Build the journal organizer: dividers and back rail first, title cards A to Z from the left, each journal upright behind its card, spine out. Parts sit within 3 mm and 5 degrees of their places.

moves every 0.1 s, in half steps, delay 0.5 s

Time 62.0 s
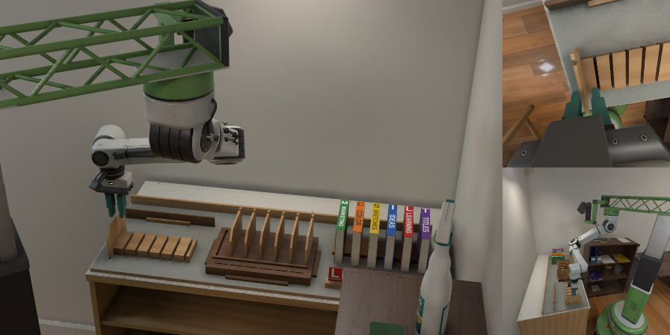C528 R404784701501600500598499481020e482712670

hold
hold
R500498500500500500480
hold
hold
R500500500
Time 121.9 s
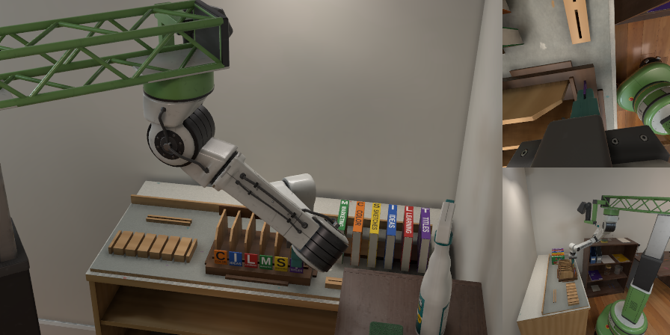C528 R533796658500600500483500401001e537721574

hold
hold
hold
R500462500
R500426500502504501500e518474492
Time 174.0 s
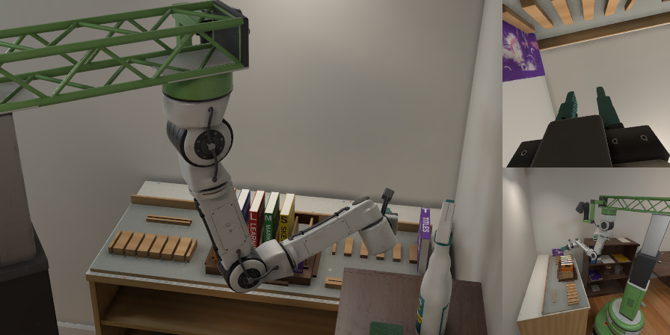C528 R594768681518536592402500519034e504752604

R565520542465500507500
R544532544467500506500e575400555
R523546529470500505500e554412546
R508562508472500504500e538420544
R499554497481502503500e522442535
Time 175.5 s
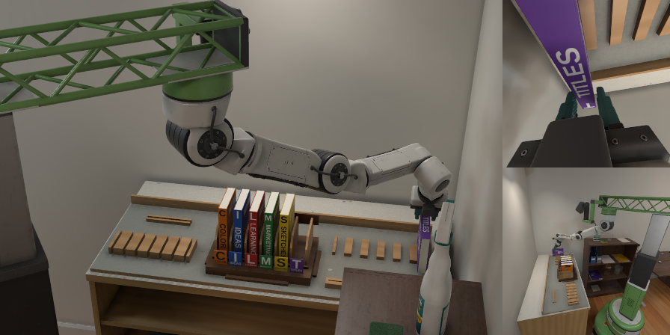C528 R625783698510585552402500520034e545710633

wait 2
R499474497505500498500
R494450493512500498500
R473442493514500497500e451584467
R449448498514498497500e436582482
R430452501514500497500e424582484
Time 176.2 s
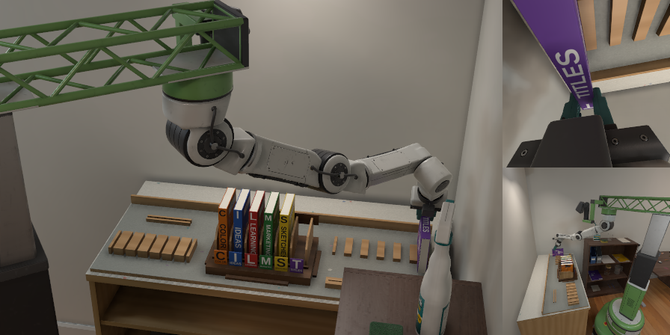C528 R625783698510585552402500520023e545710633

R418444500519500497500
R404438501523500497500
R397436503524498495500
R396436505524498495500
R395436502523498497500
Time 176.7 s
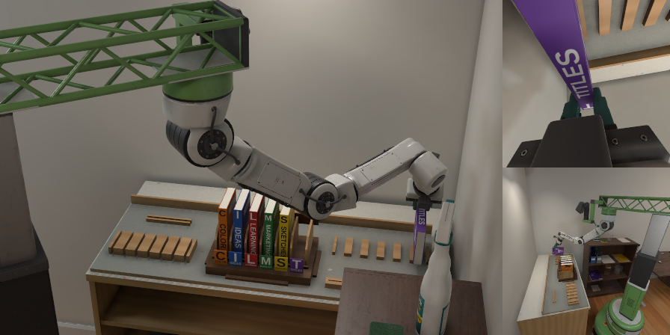C528 R620773698512580559402500519023e535726627

R394438504523498497500
R393438501524498495500
R393440501526498495500
R392440501525498497500
R395444498526498495500
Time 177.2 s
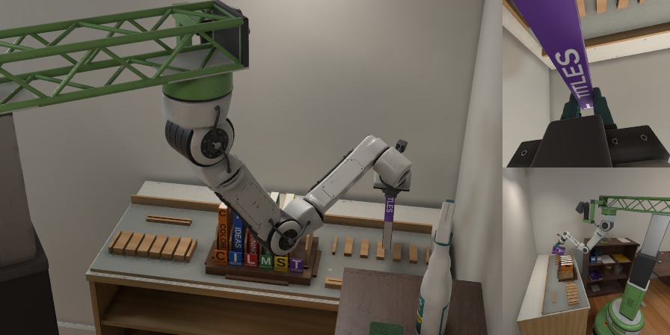C528 R594757697516565574402501520023e510747617

R403452494528500494500
R416462484531498493500
R434472471535498493500
R450480460540498493500
R458488455540500493500
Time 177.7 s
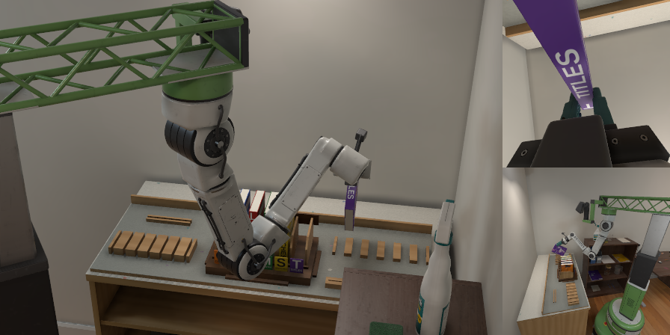C528 R567741697518548586402500520023e490755606

R459494453540500493500
R459498453540500493500e424486443
R459504453540500493500
R460512455540500493500
R466522458535498493500
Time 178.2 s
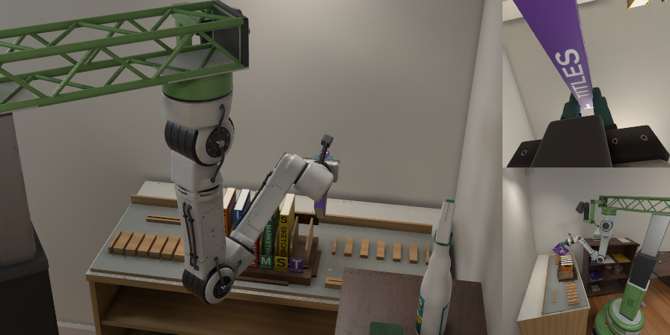C528 R549734690520518596402501520023e470757587

R475532466528498494500
R484532476521500496500
R489518489512500496500
hold
hold
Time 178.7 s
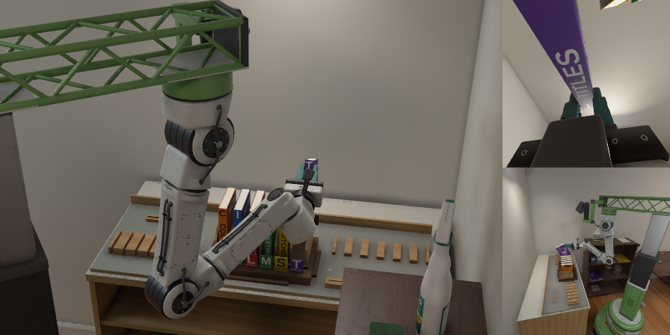C528 R539735679520485597402501520023e456754576

hold
R500498500502500501500
R500510500504500500500
R500544496512500498500
R498570490519500497500
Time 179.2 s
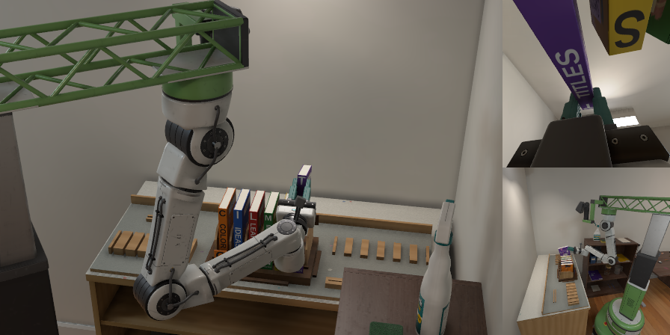C528 R535741674519470594402501520023e451752573

R498580484523500497500
R497576481524500495500
R497572481524500495500
R496562483519500495500
R498544490
R499526497
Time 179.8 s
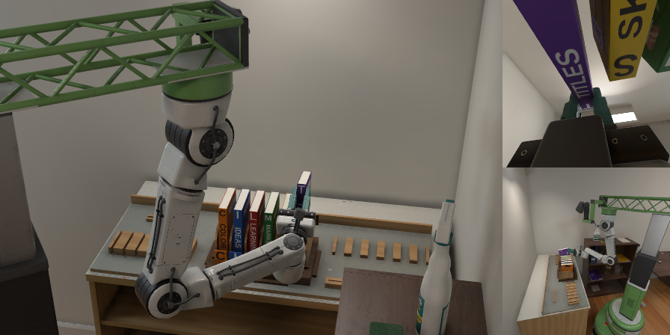C528 R535751672519461590402500520023e453753578

hold
hold
R499500502500500500500
hold
R500500500500500500511
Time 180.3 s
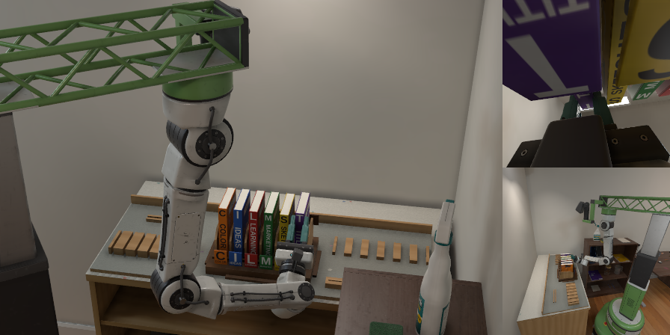C528 R534767669517448584402501520023e459755583

hold
hold
hold
hold
hold
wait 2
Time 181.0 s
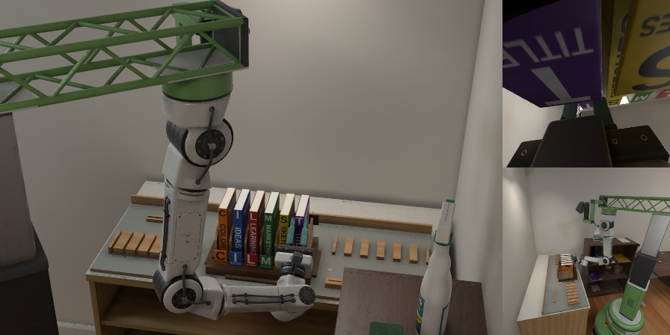C528 R534768669517447583402501520023e460756583

R494494474
R489484448
R489458439
R490430446
R489414448
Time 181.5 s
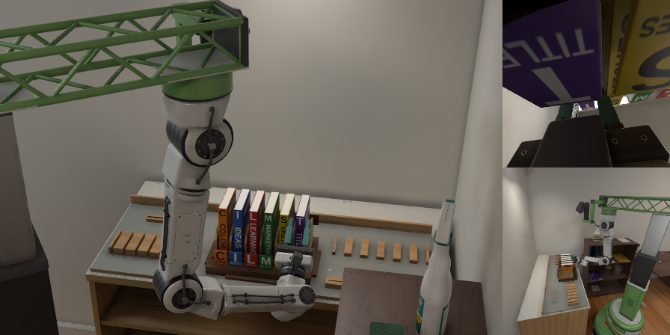C528 R534768669517447583402501520034e460756583

R489412448
R492426456
R492444466
R497468481
hold
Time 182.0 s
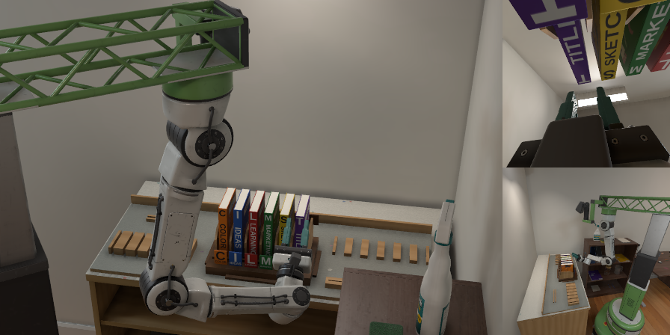C528 R532757657517448584402501520034e448752577

R500498500
hold
hold
hold
hold
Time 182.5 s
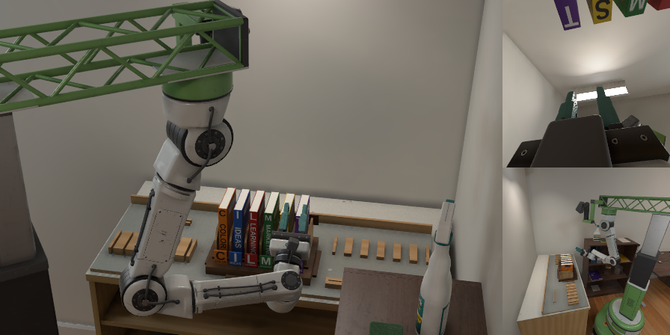C528 R530743648517448584402501520034e442749573

hold
hold
hold
hold
hold
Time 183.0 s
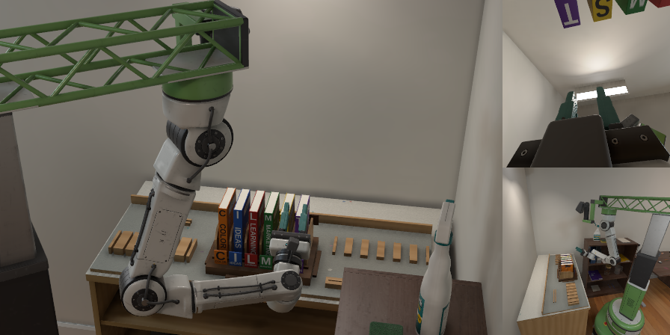C528 R530743648517447583402501520034e442749573

hold
hold
hold
hold
hold
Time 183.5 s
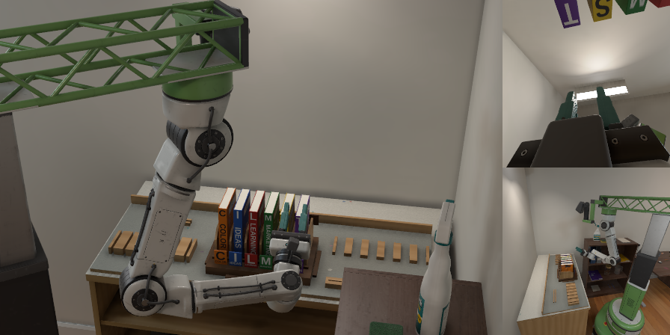C528 R530743648517447583402501520034e442749573

done
